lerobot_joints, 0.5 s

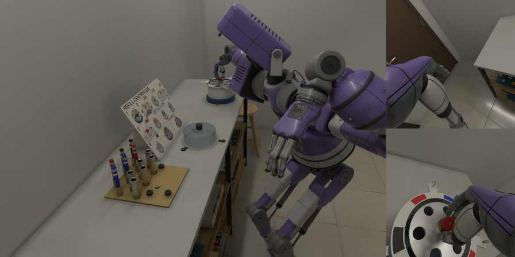R joints -34 52 106 55 59 -72 -6, -16 -831 149, 0 0 -100, 27 -96 0, 34, tips 15 22 124, 24 71 125, 6 71 125, -10 40 66. L joints 136 97 -54 129 90 -108 49, 330 400 340, 0 0 -100, -92 -39 0, 96, tips 15 12 123, 21 -106 124, 4 -106 125, -13 -107 122. Torso joints 368. Base. Camera 695 895 731, -25 -86 -45, -95 31 -7
{"right_j1.pos": -34.0, "right_j2.pos": 52.1, "right_j3.pos": 106.2, "right_j4.pos": 55.4, "right_j5.pos": 59.2, "right_j6.pos": -72.2, "right_j7.pos": -6.2, "right_grip.pos": 36, "right_thumb_x.pos": 15.3, "right_thumb_y.pos": 22.0, "right_thumb_z.pos": 124.2, "right_index_x.pos": 23.7, "right_index_y.pos": 71.3, "right_index_z.pos": 125.5, "right_middle_x.pos": 6.1, "right_middle_y.pos": 71.3, "right_middle_z.pos": 125.2, "right_ring_x.pos": -10.0, "right_ring_y.pos": 40.2, "right_ring_z.pos": 65.8, "left_j1.pos": 135.7, "left_j2.pos": 97.2, "left_j3.pos": -54.0, "left_j4.pos": 128.8, "left_j5.pos": 90.4, "left_j6.pos": -108.2, "left_j7.pos": 49.3, "left_grip.pos": 100, "left_thumb_x.pos": 15.1, "left_thumb_y.pos": 12.0, "left_thumb_z.pos": 123.1, "left_index_x.pos": 21.1, "left_index_y.pos": -105.7, "left_index_z.pos": 124.2, "left_middle_x.pos": 4.0, "left_middle_y.pos": -106.2, "left_middle_z.pos": 125.3, "left_ring_x.pos": -12.5, "left_ring_y.pos": -106.9, "left_ring_z.pos": 121.5, "t1.pos": 368.0, "forward.pos": 0.0, "left.pos": 0.0, "turn_left.pos": 0.0}

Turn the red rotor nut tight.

{"right_j1.pos": -34.0, "right_j2.pos": 52.1, "right_j3.pos": 106.2, "right_j4.pos": 55.4, "right_j5.pos": 59.2, "right_j6.pos": -72.2, "right_j7.pos": -6.2, "right_grip.pos": 27, "right_thumb_x.pos": 15.3, "right_thumb_y.pos": 25.9, "right_thumb_z.pos": 124.2, "right_index_x.pos": 23.7, "right_index_y.pos": 66.3, "right_index_z.pos": 125.5, "right_middle_x.pos": 6.1, "right_middle_y.pos": 66.3, "right_middle_z.pos": 125.2, "right_ring_x.pos": -10.0, "right_ring_y.pos": 40.4, "right_ring_z.pos": 65.8, "left_j1.pos": 135.7, "left_j2.pos": 97.2, "left_j3.pos": -54.0, "left_j4.pos": 128.8, "left_j5.pos": 90.4, "left_j6.pos": -108.2, "left_j7.pos": 49.3, "left_grip.pos": 100, "left_thumb_x.pos": 15.1, "left_thumb_y.pos": 12.0, "left_thumb_z.pos": 123.1, "left_index_x.pos": 21.1, "left_index_y.pos": -105.7, "left_index_z.pos": 124.2, "left_middle_x.pos": 4.0, "left_middle_y.pos": -106.2, "left_middle_z.pos": 125.3, "left_ring_x.pos": -12.5, "left_ring_y.pos": -106.9, "left_ring_z.pos": 121.5, "t1.pos": 368.0, "forward.pos": 0.1, "left.pos": -0.1, "turn_left.pos": 0.0}
